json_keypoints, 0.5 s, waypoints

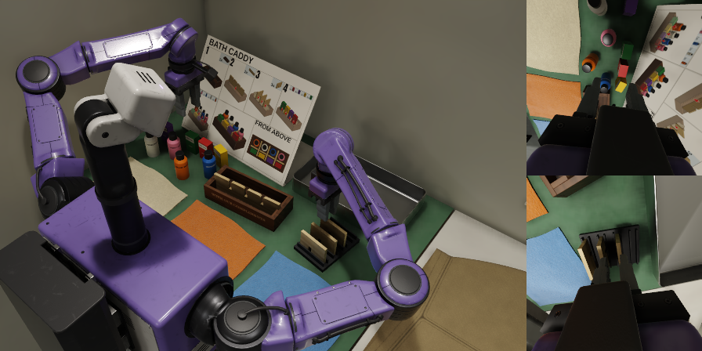R 496 -144 111, 1 -1 -100, 99 -11 1, 20. L 504 326 202, 0 0 -100, 100 -2 0, 45. Base. Camera -251 -552 1062, 55 45 -70, 63 -78 0
{"right": {"points": [495.4, -142.6, 230.8, 476.0, -141.9, 110.6, 516.1, -146.5, 110.9]}, "left": {"points": [504.0, 326.2, 322.2, 536.5, 325.7, 202.2, 471.7, 326.8, 202.2]}, "base": [0.0, 0.0, 0.000]}

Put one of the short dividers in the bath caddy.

{"right": {"points": [500.4, -177.2, 209.4, 480.4, -174.8, 89.4, 520.3, -180.7, 89.4]}, "left": {"points": [504.0, 326.2, 322.2, 536.5, 325.7, 202.2, 471.7, 326.9, 202.2]}}
